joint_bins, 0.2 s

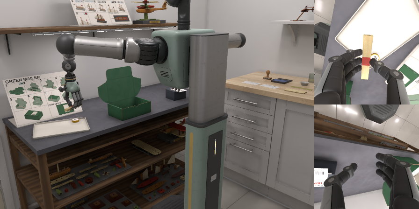R joints 109 90 -118 134 -62 1 23, 380 -306 936, 17 33 -93, -38 89 25, 46, tips 0 -33 145, 23 31 147, 0 31 147, -23 31 147. L joints 103 55 -115 90 -76 7 -35, 547 396 929, 0 1 -100, 93 36 1, 16, tips 0 16 143, 23 -18 146, 0 -18 146, -23 -18 146. Torso joints 749. Base. Camera -913 1050 1423, 71 -64 -31, -67 -74 -1

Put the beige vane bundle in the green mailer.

128 128 128 128 129 127 128 92 128 128 128 128 128 128 128 128 128 128 128 128 136 111 119 149 137 130 225 3 128 128 128 128 128 128 128 128 128 128 128 128 129 128 128 128
